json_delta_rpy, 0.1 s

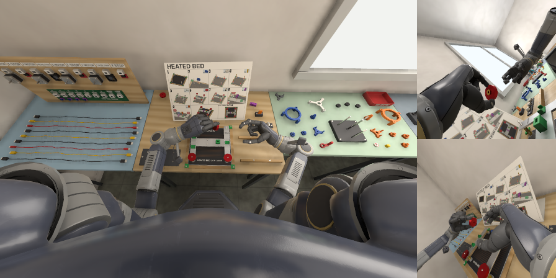R 386 -153 165, -14 98 -15, 96 17 22, 52, tips 15 13 124, 24 80 125, 6 80 125, -10 40 66, -21 40 59. L 418 -26 180, 45 -82 -35, 15 45 -88, 23, tips 14 -17 124, 15 -66 125, 6 -44 65, -10 -42 58, -21 -41 53. Base. Head 0 63. Camera 95 0 685, 45 0 -89, 0 -100 0

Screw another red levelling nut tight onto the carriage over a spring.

{"right": {"position": {"x": 2.1, "y": 8.3, "z": 0.3}, "rotation": {"roll": 3.6, "pitch": -0.2, "yaw": 0.7}, "grip": 0.55}, "left": {"position": {"x": -6.2, "y": 0.7, "z": 2.6}, "rotation": {"roll": -3.1, "pitch": -0.7, "yaw": 0.1}, "grip": 0.08}}
